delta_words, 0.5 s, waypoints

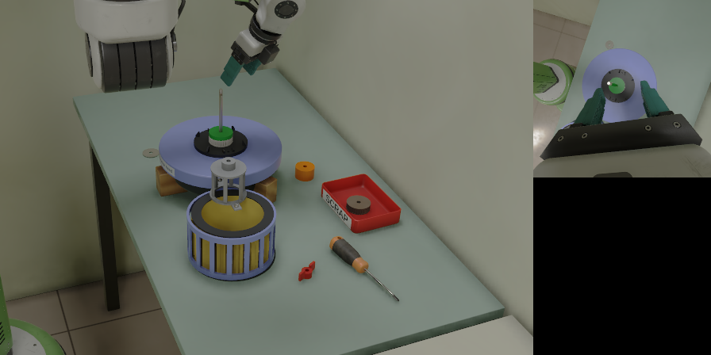R -34 724 1537, -39 87 31, 63 0 78, 63. Base. Camera 998, 2 54 84, 100 -3 0

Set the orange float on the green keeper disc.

R right 137 down 119 away 18 tipaway 0 B500500500
